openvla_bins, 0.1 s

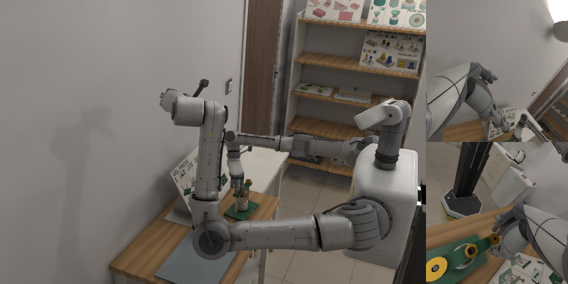R 115 223 2036, -4 90 44, 12 44 -89, 33, tips 15 26 134, 26 75 136, 7 75 135, -11 43 71. L -76 -122 1343, 38 6 92, 85 38 -37, 104, tips 9 10 133, 25 -112 135, 7 -113 135, -11 -113 131. Base. Camera 1252, 3 -90 -44

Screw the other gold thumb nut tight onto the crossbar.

128 128 128 128 128 128 79 128 128 128 128 128 128 128 128 128 128 128 128 128 128 128 128 128 128 255 128 128 128 128 128 128 128 128 128 128 128 128 128 128 128
